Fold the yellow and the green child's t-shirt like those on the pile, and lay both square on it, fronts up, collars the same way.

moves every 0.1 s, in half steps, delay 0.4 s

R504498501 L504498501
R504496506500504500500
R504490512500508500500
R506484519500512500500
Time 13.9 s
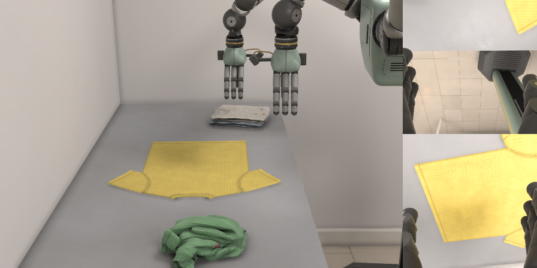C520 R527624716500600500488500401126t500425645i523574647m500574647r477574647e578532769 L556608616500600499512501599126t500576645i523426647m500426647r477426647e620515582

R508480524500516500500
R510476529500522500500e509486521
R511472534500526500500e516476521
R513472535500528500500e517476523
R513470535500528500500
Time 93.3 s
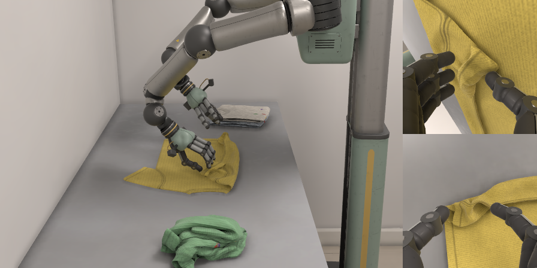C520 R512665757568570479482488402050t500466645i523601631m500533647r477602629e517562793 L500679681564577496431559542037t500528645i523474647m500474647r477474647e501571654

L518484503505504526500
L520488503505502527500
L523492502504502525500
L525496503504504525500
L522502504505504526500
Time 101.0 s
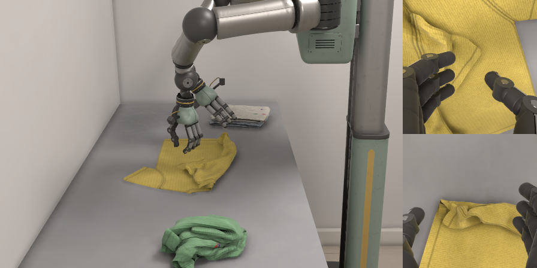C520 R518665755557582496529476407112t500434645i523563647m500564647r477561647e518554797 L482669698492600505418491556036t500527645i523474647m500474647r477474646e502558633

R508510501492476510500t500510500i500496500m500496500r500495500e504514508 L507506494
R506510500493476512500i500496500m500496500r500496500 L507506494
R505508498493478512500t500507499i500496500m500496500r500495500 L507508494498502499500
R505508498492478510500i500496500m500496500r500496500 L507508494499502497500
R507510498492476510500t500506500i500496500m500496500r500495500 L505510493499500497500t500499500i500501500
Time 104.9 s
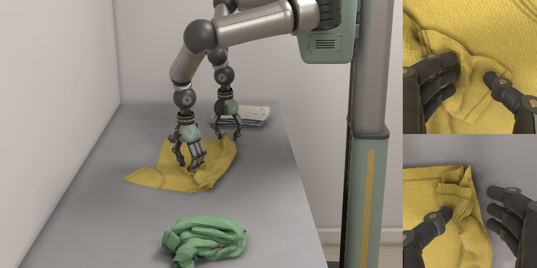C520 R521680755503600501600497494040t500470645i523528646m500528647r477528646e525563812 L486684693501600498420502560031t500525645i523477647m500476647r477476646e502566638

Rt500503500i500497500m500497500r500497500 Lt500498500i500502500
Ri500499500m500498500r500499500 Lt500508503i500497501m500497501r500498501
Rt500501500m500499500 Li500496501
Rt500501500i500499500m500499500 Li500497502
Rt500505499i500497500m500497500r500497500
Rt500501500i500499500m500499500r500499500 Lt500502501
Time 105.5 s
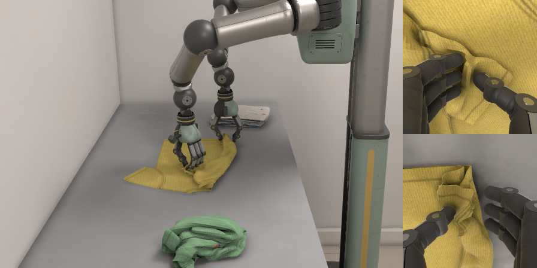C520 R521681754503600501600497494032t500474645i523524646m500524647r477524646e525563812 L486684693501600498420502560012t500513642i523484645m500483645r477483645e502566638

Rt500503500i500499500m500498500r500499500
Rt500499500m500499500 L503496499t500498501i500503500m500502501r500502501
R504494500t500503500i500496500m500496500r500497500 L505490498t500495500i500506499m500504500r500504500
R504488500t500504500m500495500r500496500 L508484496m500505500
R504486500i500496500m500495500r500496500 L509480493t500495500i500506500m500505500r500505500
R504486500t500504500i500496500m500495500r500496500 L509478493t500495500m500505500r500504500
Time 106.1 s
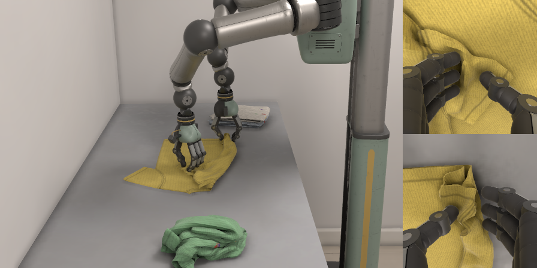C520 R521681754503600501600497494026t500478644i523522646m500521647r477522646e525563812 L486684693501600498420502560024t500521645i523480647m500480646r477481646e502566638

R506486500t500504500i500496500m500495500r500496500 L507476492t500495500i500504500m500505500r500504500
R507486498i500496500m500495500r500496500 L508478495t500495500i500505500m500505500r500505500
R505488498t500504500i500496500m500495500r500496500 L508482495t500495500i500505500m500505500r500505500
R503490499i500496500m500495500r500496500 L506486496t500495500i500505500m500505500r500505500
Rt500504500i500495500m500495500r500496500 L503490497t500495500i500505500m500505500r500505500
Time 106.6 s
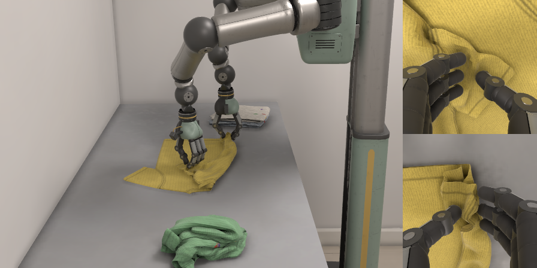C520 R522679754503600501600497494016t500482644i523517646m500515647r477518646e525562813 L488679691501600498420502560011t500515645i523488647m500487647r477487646e502563634

Rt500504500i500495500m500495500r500496500 Lt500499500i500501500m500501500r500501500
Ri500495500m500494499r500496500 Lt500495498i500503499m500503499r500503499
Rt500504500i500495500m500494499r500496500 Lt500490495i500505498m500506497r500505498
Rt500504500i500495500m500494499r500496500 Lt500488494i500507497m500508497r500506498
Rt500505500i500495500m500494499r500495500 Lt500493497i500503499m500506498r500503499
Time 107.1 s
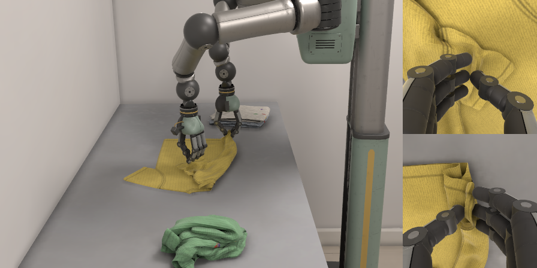C520 R522676754503600501600497494004t500486644i523511646m500508647r477512646e525560813 L489676690501600499420502560000t500509645i523494647m500493647r477493647e502561633

Rt500506500i500495500r500495500 Lt500499500i500498501m500503499r500498501
Rt500501499i500496500m500497498r500495500
Ri500497500r500495500 Lt500499500i500498501
Rt500507497i500498499m500493497r500499499 Lt500499499
Rt500512496i500497498m500491497r500498498
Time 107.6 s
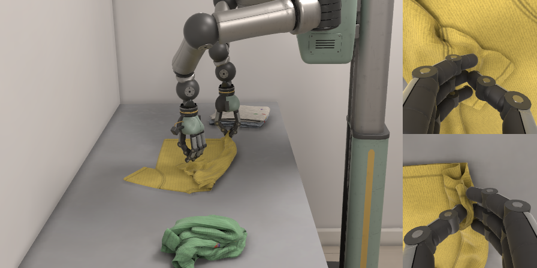C520 R522676754503600501600497494001t500488646i523504647m500506648r477506647e525561813 L489676690501600498420502560000t500505644i523500645m500492647r477498645e502561633

Rt500516494i500495497m500488496r500497497
Lt500498499
Rm500487495r500498499
hold
hold
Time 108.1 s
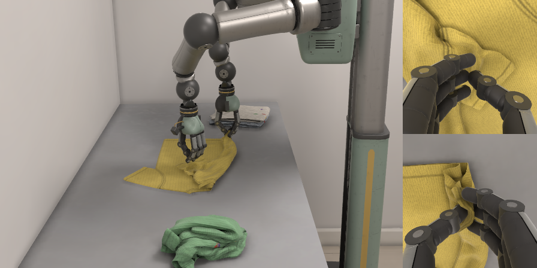C520 R522677754503600501600497494000t500490646i523499645m500508648r477501645e525561813 L489676690501600498420502560000t500507644i523497646m500492647r477496646e502561633

hold
L502500501i500499500
L501500503t500499500i500498500m500502499r500498500
L499500502t500505501i500493501m500498500r500494501
L499498502t500503501i500496501m500500499r500497501
L499500502t500505500i500494500m500497499r500495500
L499500504t500502500i500498500m500499500r500499500
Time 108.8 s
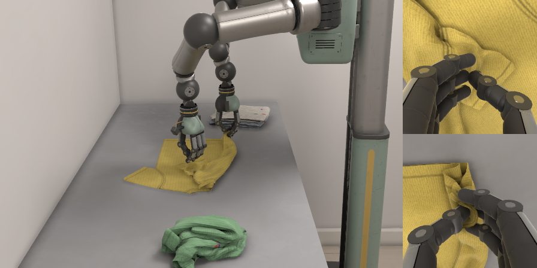C520 R522676754503600501600497494000t500492645i523496644m500509649r477499644e525561813 L489676690501600498420502560000t500507644i523497646m500492647r477495646e502561633

Lt500504500i500495500m500496500r500496500
L499500502t500502500i500498500m500498500r500498500
L499500502t500505500i500495500m500495500r500495500
L499500502t500507500i500493500m500493500r500493500
L499504502t500510500i500490500m500490500r500490500
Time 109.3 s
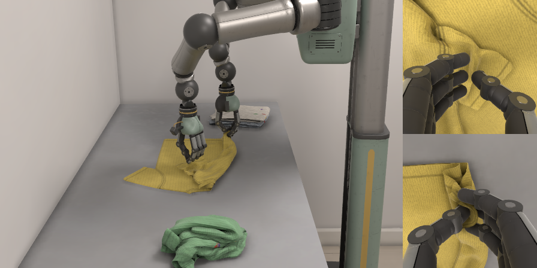C520 R522677754503600501600497494000t500492645i523496644m500509649r477499644e525561813 L488676691501600498420502560004t500512645i523490646m500490647r477490647e502562634

L499512502t500509500i500491500m500491500r500491500
L499516502
L499518502t500501500i500499500m500499500r500499500
L499518504t500502500i500498500m500498500r500498500
L499518504t500502500m500499500
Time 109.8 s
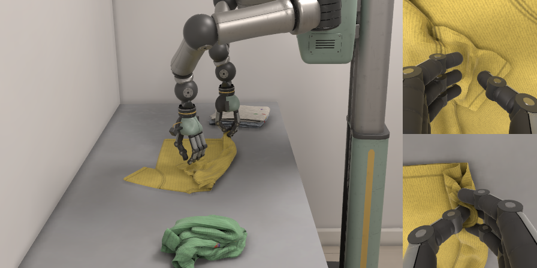C520 R522676754503600501600497494000t500492645i523496644m500509649r477499644e525561813 L487678692501600498420502560024t500521645i523480646m500480646r477480646e502563635

L499516502
L499514502
R503498499
L502500501
Lt500499500i500501500m500501500r500501500
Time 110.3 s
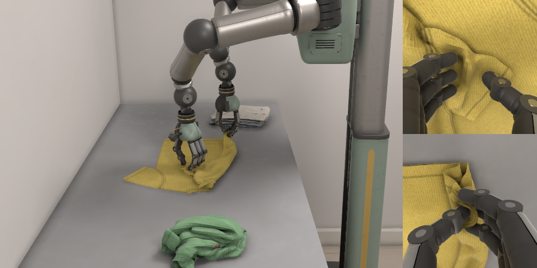C520 R522677754503600501600497494000t500492645i523496644m500509649r477499644e525561813 L487683693502600498420502560031t500525645i523476646m500477647r477476647e502566637

hold
Lt500498500r500502500
Lr500501500
Lt500494498i500503499m500503499r500502499
Lt500490497i500505499m500505499r500505499
Lt500488496i500506498m500506498r500506498
Li500505499m500505499r500505499
Lt500494498i500504499m500504499r500504499
Lt500496499i500504500m500504500r500503500
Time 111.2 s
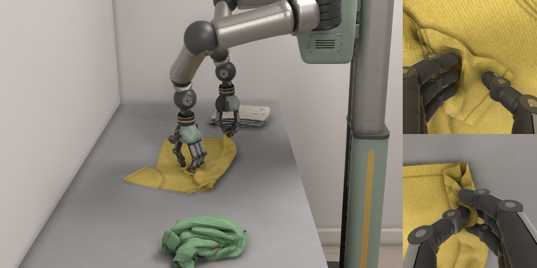C520 R522676754503600501600497494000t500492645i523496644m500509649r477499644e525560813 L486684693501600498420502560025t500521644i523478646m500479646r477478646e502567638

Lt500497500r500503500
Lt500497500i500503500m500503500r500503500
Lt500497500i500503500m500503500r500503500
Lt500497500i500503500m500503500r500503500
Lt500497500i500503500m500503500r500503500
Lt500497500i500503500m500503500r500503500
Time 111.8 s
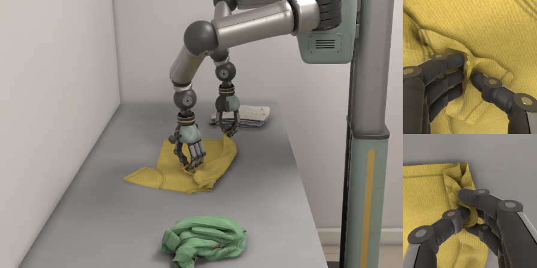C520 R522676754503600501600497494000t500492645i523496644m500509649r477499644e525560813 L486684693501600498420502560004t500509641i523486645m500487645r477487645e502567638

Lt500497499
Lt500496499i500503500m500504499r500503500
hold
Lt500496499m500505499
Lt500495498i500502499r500502499
Li500502499m500506498
Lm500506498r500502499
hold
Li500501500r500501500
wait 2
R504496501 L503492497500498500500
R504494501 L507482494500496500500t500495498i500501500r500501500
R504492500 L511474493500494500500
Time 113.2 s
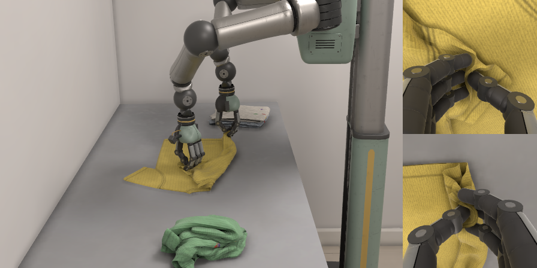C520 R522676754503600501600497494000t500492645i523496644m500509649r477499644e525560813 L486684693501600498420502560000t500506642i523493644m500489646r477494644e502567638

R506492500 L514470490500492500500
R508490501 L518466487500490500500m500507498
R510488502 L523462485500490500500
R510488502499500502500 L528462483500488500500t500495498r500501500
R512490502 L530464483500488500500i500501500
R512490502 L532464482500488500500t500494498e506476472
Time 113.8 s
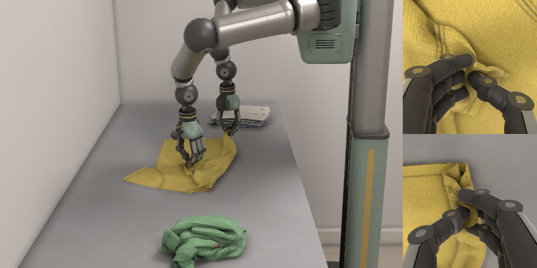C520 R523675754503600500600497494000t500492645i523496644m500509649r477499644e526559814 L489679691501600499417502556000t500506642i523494644m500489646r477494644e502563633

R512492502 L535468481500488500500
R512492502 L537470480500488500500m500508498
R515492501 L539472482500488500500i500501500r500501500
R515494501501500503500 L539476480500488500500t500494497
R515496501 L542478479500488500500m500509497
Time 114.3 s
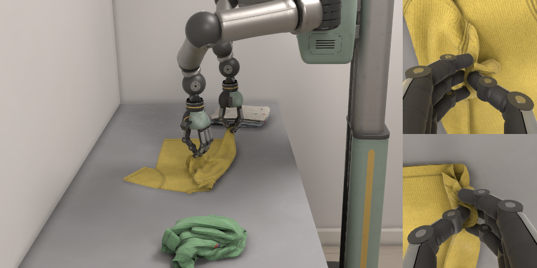C520 R526672755503600500600497494000t500492645i523496644m500509649r477499644e527559816 L496669686501600499411501546000t500506642i523495644m500488647r477495644e504558624

R515496501 L544482480500488500500t500493497i500501500r500501500
R514496503 L544484480500488500500
R516496504 L543486482500488500500
R516498502 L543486482500488500500r500501500
R515500501 L546488481500488500500
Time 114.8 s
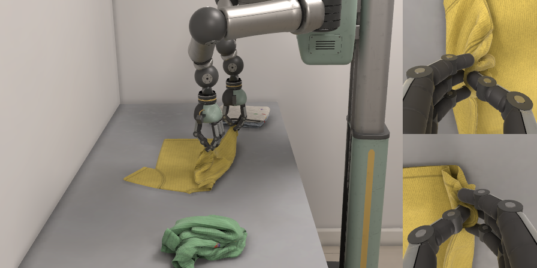C520 R529671755502600501600499494000t500492645i523496644m500509649r477499644e527558816 L506662681501600500407501536000t500506643i523496644m500488647r477496644e507555616

R515500501499500502500 L547492481500488500500i500501500
R515500501e500498500 L547496481498488499500t500493497m500510497e506496489
R515500499 L547496483498490499500
R515500501 L546498485500490500500
R516502502 L547502483500488500500r500501500
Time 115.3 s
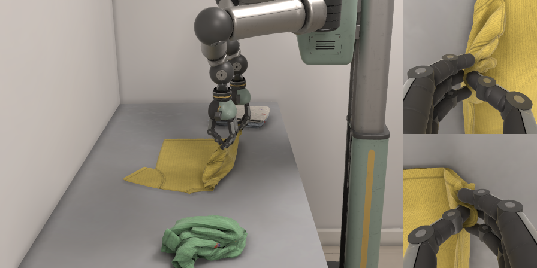C520 R532671756501600501600499494000t500492645i523496644m500509649r477499644e528559817 L518659676500600500403500524000t500505643i523496644m500488647r477497644e510555610

R513500500 L540502485500490500500t500492497
R511500500499498502500 L534502489500492500500
R510500502 L528504493500492500500i500501500m500511496
R508500501 L521502495t500492496r500501500
L514500497500498500500
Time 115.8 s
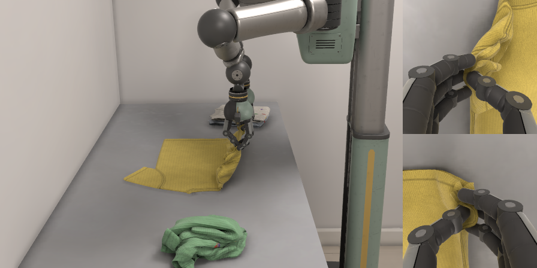C520 R536671756501600500600499494000t500492645i523496644m500509649r477499644e528559817 L530659671500600500401500514000t500505643i523497644m500488648r477497645e512557607

Li500501500
Lm500512496
Lr500501499
hold
hold
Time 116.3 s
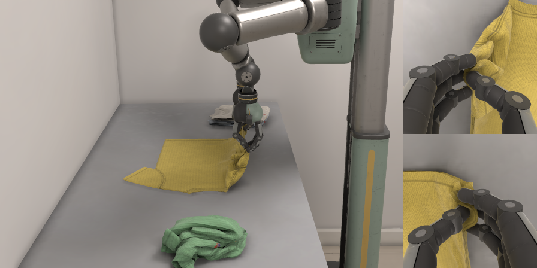C520 R537671756500600500600500495000t500492645i523496644m500509649r477499644e528560817 L536660669500600500400500509000t500505643i523498644m500488648r477498645e513558607

Lr500501500
R502500501 L502500501
R502502501501500498500 L500504500499500502500
R501504503500502496500 L500508500500500504500
R499506502500500494500 L497512501t500491496
R497508501500500494500 L495514502500498504500
R494508500499500491500 L491514501500498506500
R489506502499500491500 L485512501500500506500
